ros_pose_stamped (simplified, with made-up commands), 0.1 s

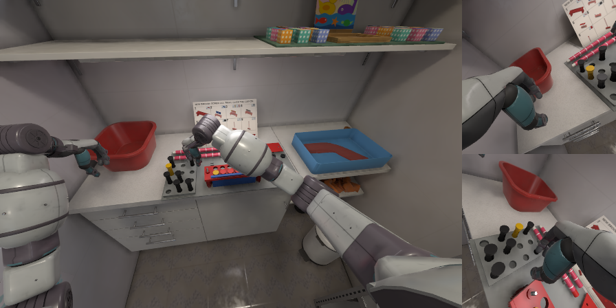R 683 92 1017, -1 -1 -100, 82 57 -2, 40, tips 21 28 153, 30 88 154, 6 88 154. L 616 459 1092, -1 1 -100, -100 1 1, 43, tips 21 -26 153, 30 -89 155, 6 -90 154. Base. Head -8 42. Camera 116 -11 1552, 73 -10 -67, -14 -99 0
right_pose: {position: {x: 0.6830, y: 0.0918, z: 1.0173}, orientation: {x: -0.462, y: -0.887, z: 0.007, w: 0.003}}
right_gripper: {position: 0.0401}
right_thumb: {thumb_x: 0.0214, thumb_y: 0.0276, thumb_z: 0.1533}
right_index: {index_x: 0.0303, index_y: 0.0880, index_z: 0.1542}
right_middle: {middle_x: 0.0056, middle_y: 0.0881, middle_z: 0.1545}
left_pose: {position: {x: 0.6158, y: 0.4589, z: 1.0919}, orientation: {x: 0.704, y: -0.710, z: -0.005, w: 0.001}}
left_gripper: {position: 0.0429}
left_thumb: {thumb_x: 0.0215, thumb_y: -0.0261, thumb_z: 0.1533}
left_index: {index_x: 0.0296, index_y: -0.0893, index_z: 0.1549}
left_middle: {middle_x: 0.0060, middle_y: -0.0895, middle_z: 0.1544}
base: {forward: 0.0000, left: 0.0000, turn_left: 0.000}
head: {pan: -0.138, tilt: 0.735}

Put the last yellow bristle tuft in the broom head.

right_pose: {position: {x: 0.6948, y: 0.1478, z: 1.0153}, orientation: {x: -0.427, y: -0.904, z: 0.003, w: 0.004}}
right_thumb: {thumb_x: 0.0212, thumb_y: 0.0275, thumb_z: 0.1534}
right_index: {index_x: 0.0302, index_y: 0.0881, index_z: 0.1542}
right_middle: {middle_x: 0.0057, middle_y: 0.0878, middle_z: 0.1545}
left_pose: {position: {x: 0.6156, y: 0.4589, z: 1.0915}, orientation: {x: 0.704, y: -0.710, z: -0.004, w: 0.001}}
left_thumb: {thumb_x: 0.0216, thumb_y: -0.0260, thumb_z: 0.1533}
left_index: {index_x: 0.0296, index_y: -0.0894, index_z: 0.1550}
left_middle: {middle_x: 0.0060, middle_y: -0.0895, middle_z: 0.1545}
base: {forward: -0.0001, left: 0.0000, turn_left: 0.000}
